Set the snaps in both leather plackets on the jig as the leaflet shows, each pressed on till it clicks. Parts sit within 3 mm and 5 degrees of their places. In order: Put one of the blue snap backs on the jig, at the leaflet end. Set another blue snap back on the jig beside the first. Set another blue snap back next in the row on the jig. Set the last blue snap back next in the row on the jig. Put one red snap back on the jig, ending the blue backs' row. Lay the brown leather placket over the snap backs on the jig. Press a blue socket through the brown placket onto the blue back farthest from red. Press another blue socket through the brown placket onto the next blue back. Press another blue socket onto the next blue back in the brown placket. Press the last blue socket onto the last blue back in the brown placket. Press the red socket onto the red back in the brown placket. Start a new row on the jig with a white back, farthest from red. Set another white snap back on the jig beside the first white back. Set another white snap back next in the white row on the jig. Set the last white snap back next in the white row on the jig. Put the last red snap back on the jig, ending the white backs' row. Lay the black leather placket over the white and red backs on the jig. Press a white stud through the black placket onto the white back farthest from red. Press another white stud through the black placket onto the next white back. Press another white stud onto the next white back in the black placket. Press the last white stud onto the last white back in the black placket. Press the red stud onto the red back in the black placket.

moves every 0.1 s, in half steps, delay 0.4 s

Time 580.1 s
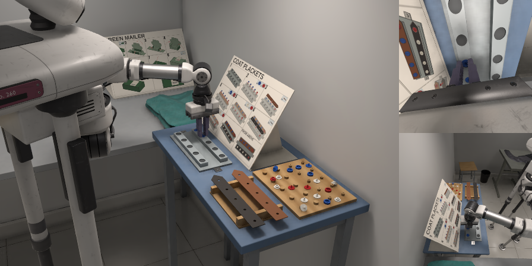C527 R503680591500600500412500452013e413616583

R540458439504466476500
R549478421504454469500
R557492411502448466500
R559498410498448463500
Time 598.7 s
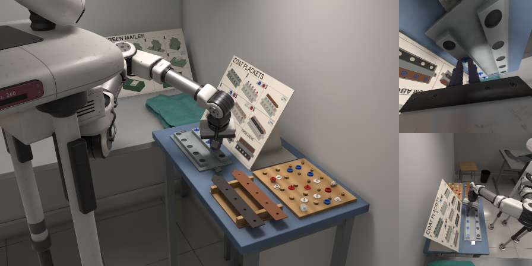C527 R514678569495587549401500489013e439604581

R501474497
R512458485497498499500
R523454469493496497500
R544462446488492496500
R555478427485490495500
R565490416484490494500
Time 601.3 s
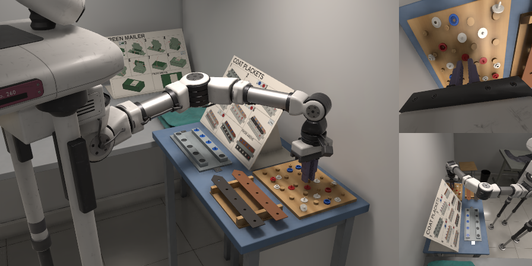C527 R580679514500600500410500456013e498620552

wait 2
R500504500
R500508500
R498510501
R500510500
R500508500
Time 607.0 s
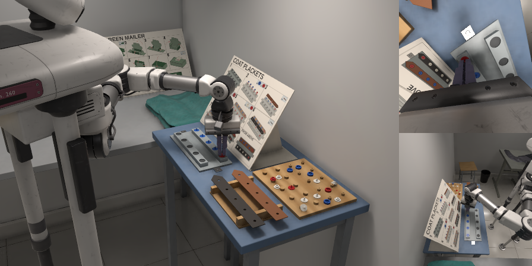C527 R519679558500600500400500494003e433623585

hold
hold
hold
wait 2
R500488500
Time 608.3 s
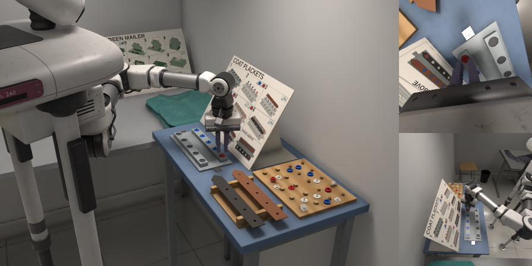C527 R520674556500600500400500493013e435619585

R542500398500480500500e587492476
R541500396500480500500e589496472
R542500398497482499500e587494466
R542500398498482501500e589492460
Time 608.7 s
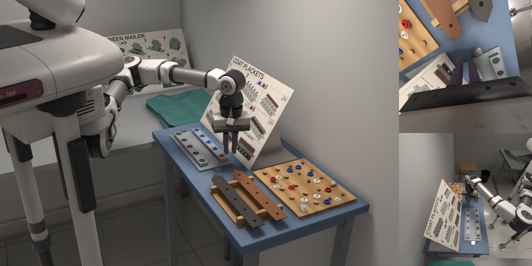C527 R527670538500600500402500482028e451615582

R541506400500482500500e585494455
R539512404500482500500
R526524433499488498500
R514532465499494498500
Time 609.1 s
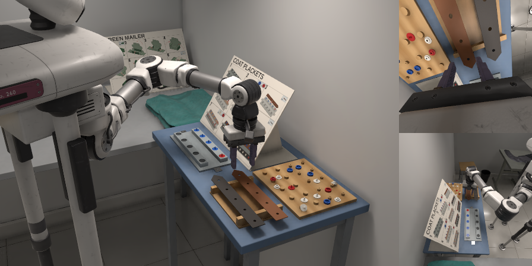C527 R536670518500600500405500469048e469613575

R505526490
R502516499
R501506502500500500500
hold
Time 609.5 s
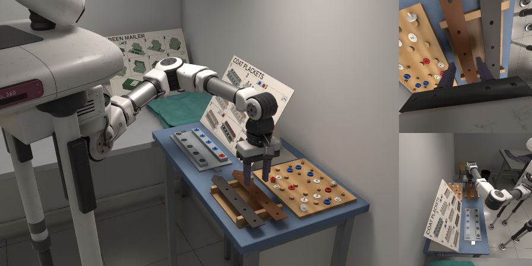C527 R542673502500600500409500459048e481614568

R500500500
hold
hold
R500504500500498500500
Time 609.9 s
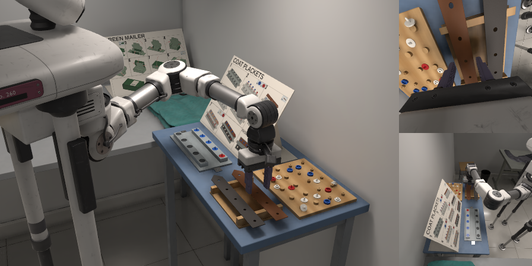C527 R543676501500600500409500459048e481615567

R500510500
R500516500
R500518500
R500518500
R500514500
R500510500
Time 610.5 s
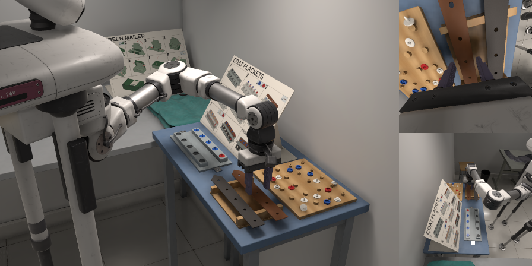C527 R543677501500600500409500458048e481616567

R500506500
hold
hold
R500500500500500500486
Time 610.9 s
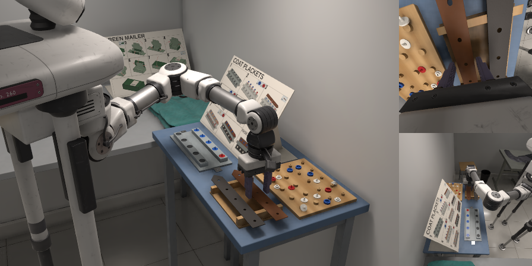C527 R543680501500600500409500458048e482617568

hold
hold
hold
hold
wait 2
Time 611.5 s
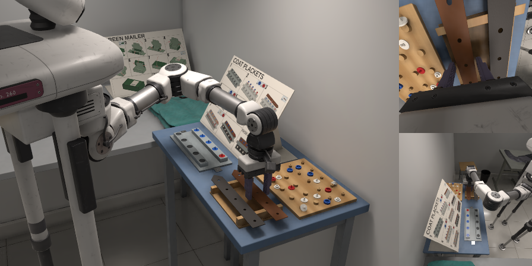C527 R543681501500600500409500458048e482617568

hold
R500488500
R497472502500498500500
R487458513500484500500
R476454525500468500500
R466464536500452500500
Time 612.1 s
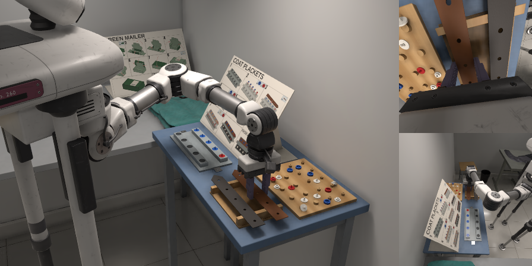C527 R543680501500600500409500458038e482617568

R460478542500444500500
R457490544499440503500
R455496545499438503500
R455500545501438502500
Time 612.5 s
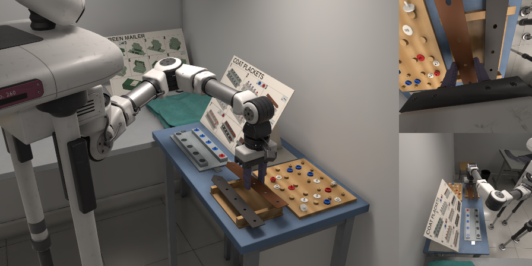C527 R539672505501600500419500441038e476612570

R455500545500440500500
R457500544500440500500
R457500544500440500500
R457502544501440502500e437494516
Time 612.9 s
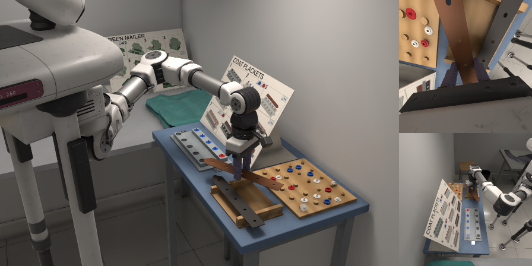C527 R530671514500600500450500413038e464608576

R456500547499440503500e433494514
R456500547499440503500
R459500547501440502500
R463500547500440500500
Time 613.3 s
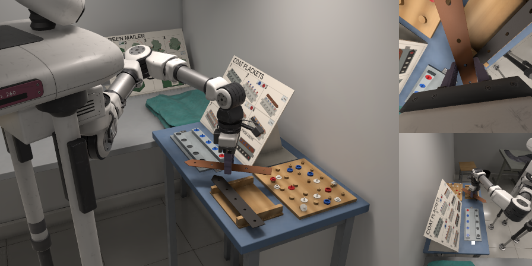C527 R521671523501600500490500401038e451606580

R469500548500440500500
R474500552500440500500
R479500553501440502500
R483500556501438502500
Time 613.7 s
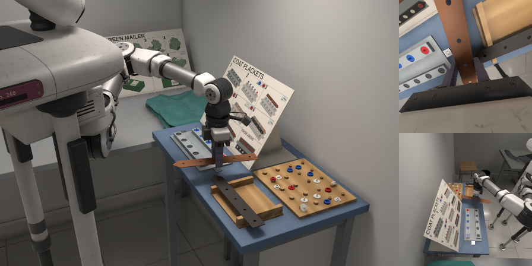C527 R513671532500600500531500405038e437603581

R489500557500438500500
R493500559500440500500e467496497
R498500560500442500500e474518504
R502500563500440500500e482532509
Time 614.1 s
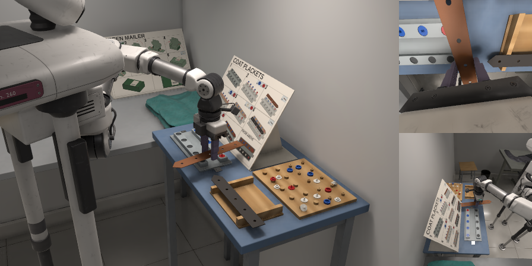C527 R508671543500600500567500426038e427601580

R505500563502440499500e484522505
R504500562501440502500e488502500
R502500563501440502500e491492496
R505500563500440500500
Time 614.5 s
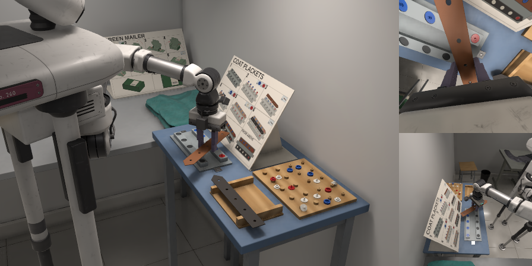C527 R508671555500600499592500460038e421603581

R505502563502440499500
R504506562500440500500
R503512560500444500500
R503522546500458500500
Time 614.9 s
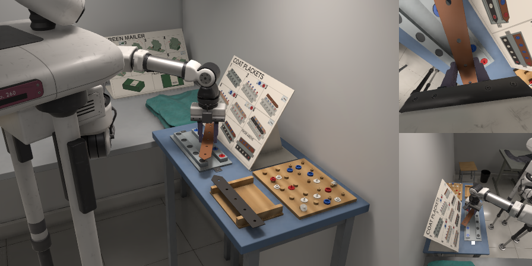C527 R508671568500600500600500501038e419603581

R503530527502476499500
R501526509502490499500
R499516503
hold
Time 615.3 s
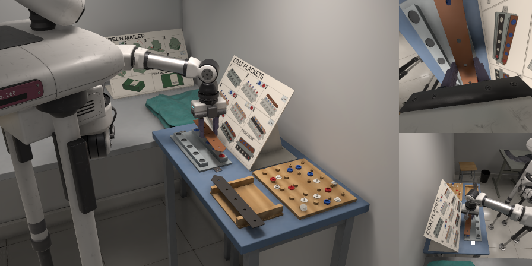C527 R509673579500600499593500538038e419603581

hold
hold
R500500500
hold
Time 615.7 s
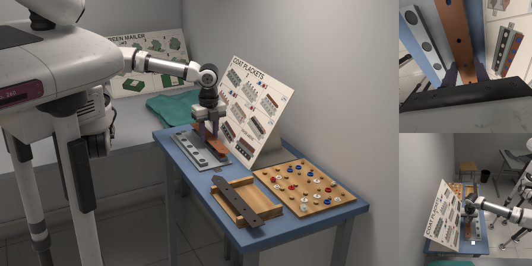C527 R509677580500600500591500542038e419604581

hold
R500496500501498502500
R499494498
R499496498501500502500
R499502498
R500504500
R500504500
hold
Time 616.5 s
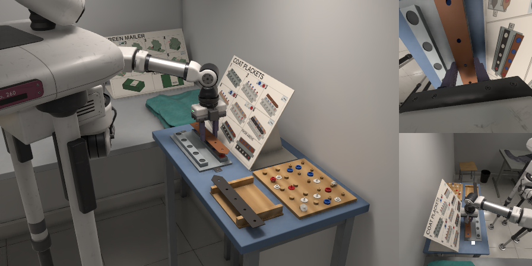C527 R509677580500600501591500543038e419603581

hold
hold
R500508500
R500516500
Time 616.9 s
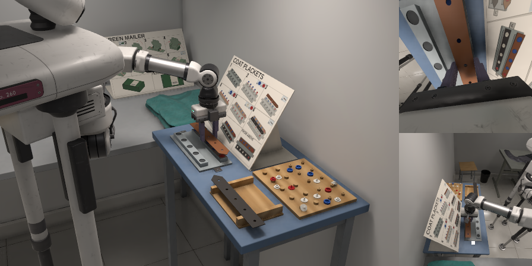C527 R508677580499600501591500542038e419604581

R500518500
R500512500
R500510500
R500508500
R500508500
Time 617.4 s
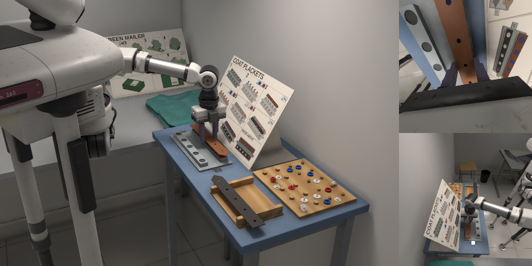C527 R508679580499600501591500542038e420605581

R500506500
hold
R500504500
hold
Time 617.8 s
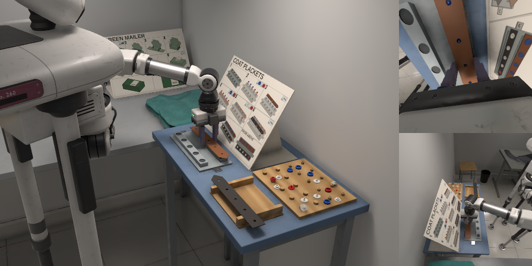C527 R508681580499600501591500542038e420605582

R500504500
hold
hold
hold
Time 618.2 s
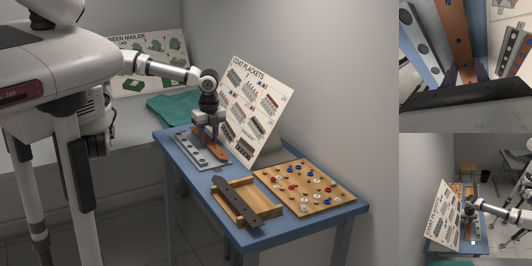C527 R508682580499600501591500542038e420605582

R499504498
hold
R501504497
R503502501500498500500
hold
R502500503
R499500503
hold
R498500501
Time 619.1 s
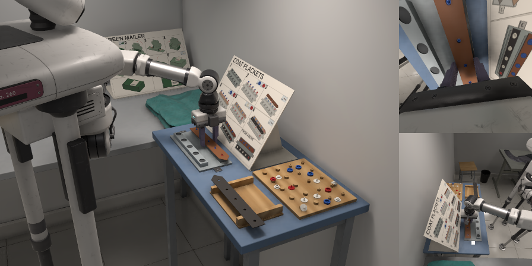C527 R509682580499600501590500543038e420606582

hold
R500502500
hold
hold
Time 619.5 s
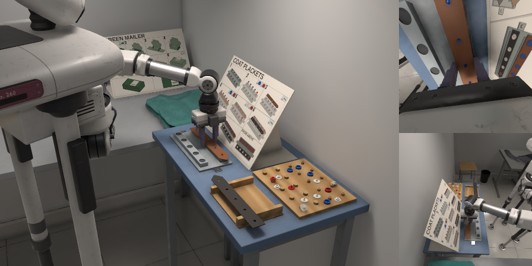C527 R509682580499600501590500543038e420606582

R500502500500500500510
hold
hold
hold
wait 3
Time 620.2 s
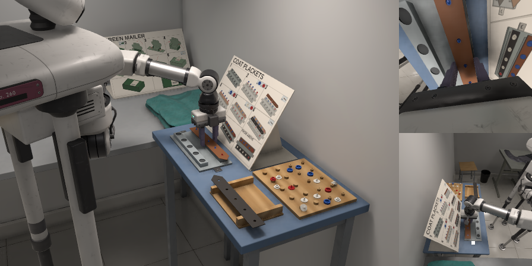C527 R508682580499600501590500543038e420606582

hold
R500488500
R502472496500502500500
R510454482500506500500
R520446464500514500500
R535456435500526500500e537486498
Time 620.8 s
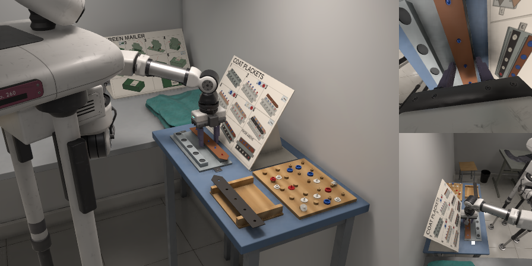C527 R508682580499600501590500543048e420606582

R546476412500534500477
R553492397498538501500
R555498396498540501500
R555500396500540500500
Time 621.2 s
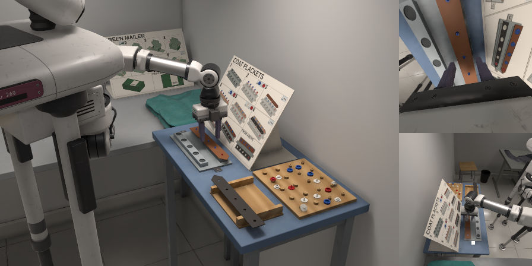C527 R511673576500600501593500537048e423601581

R554500399500540500500
R559500403500540500500
R566500406497540499500
R574500411497540499500
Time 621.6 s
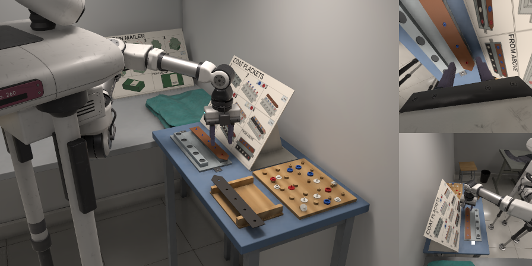C527 R522671556499600501599501511035e438601580

R581498418499540498500
R588498425499540498500
R594500431499540498500
R596500434500540500500
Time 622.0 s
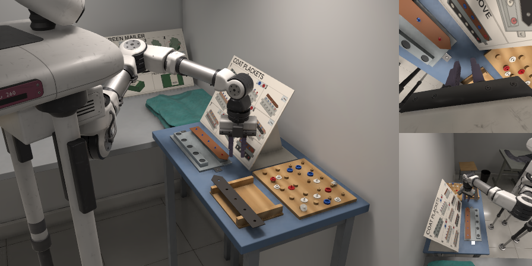C527 R534671536499600500599501483025e457602576

R597500436501538497500
R597498436501538497500
R597498436499540498500
R598498435499540498500
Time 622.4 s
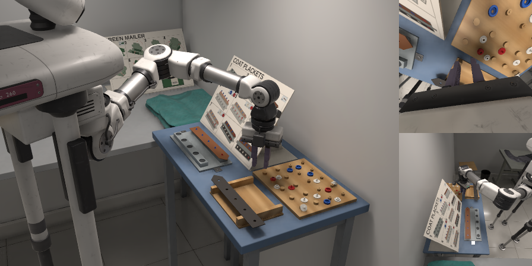C527 R551671521499600500590501457025e478605567

R598500435501538497500
R595510437501538497500
R589520443501536497500
R562534463499524498500
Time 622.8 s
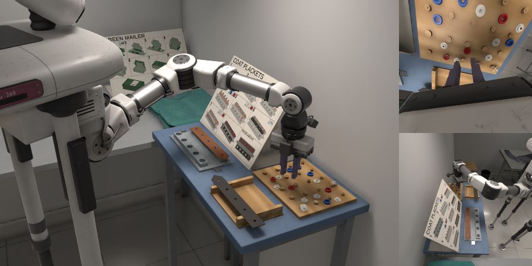C527 R571671508499600500575501434025e496609553

R530540483499512498500
R507532500
R501516502501500497500
R500506500
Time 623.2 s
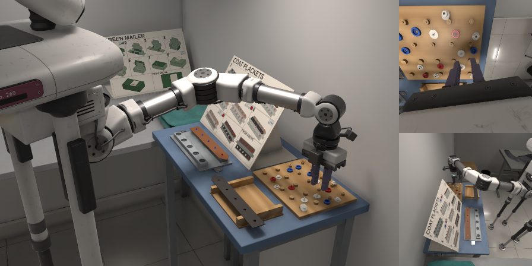C527 R589674496499600500556500417025e509615535

R500504500
hold
hold
hold
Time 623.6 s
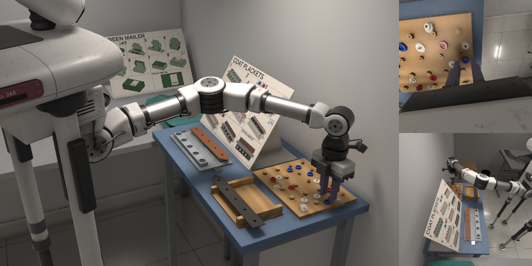C527 R590679495500600500554500416025e509617535

R500508500
R500516500
R500518500
R500512500
R500508500
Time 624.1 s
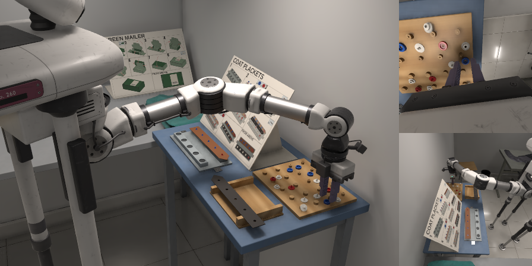C527 R591680495500600500554500416025e509618535

hold
R500502500
R500500500500500500475
hold
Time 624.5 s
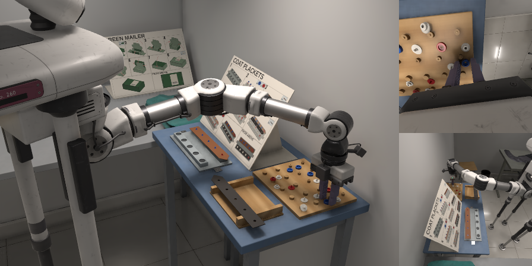C527 R590683495500600500554500416025e509619535

hold
hold
hold
hold
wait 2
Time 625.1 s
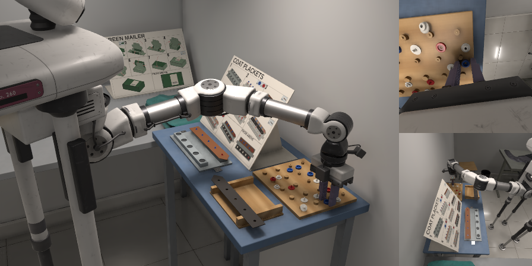C527 R590683495500600500554500416024e509619535

R500488500
R498472501
R493446507500502500500
R479432516500504500500
R455438538500510500500
R432458560501514502500
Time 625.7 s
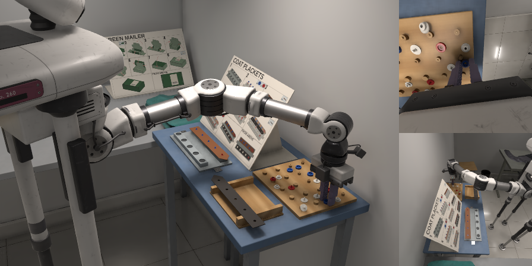C527 R590682495500600500554500416018e509618535

R415480575501518502500
R409494577499520503500e423496594
R407502578499520503500e418502590
R409504577499520503500e414498581
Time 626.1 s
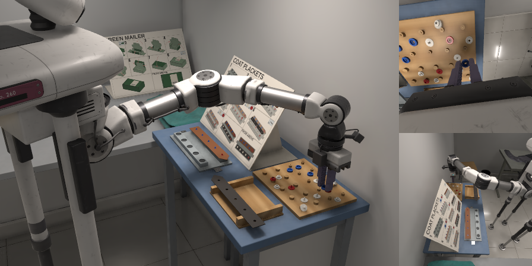C527 R587671498501600500551500414018e506612540

R409502577500520500500e409492572
R409502577500520500500e405498567
R410502579501520502500
R413500579499520503500
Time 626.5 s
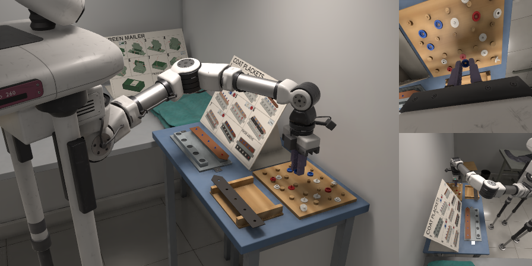C527 R567668515500600500539500408018e486609562

R415502583499518503500
R420500586500518500500
R425500590500520500500
R430500592500520500500
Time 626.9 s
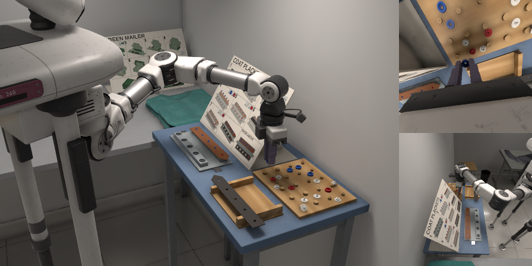C527 R549668531501600500525500403018e467609574

R435502596501520502500
R436502597501518502500
R437500599500520500500
R436500600500520500500
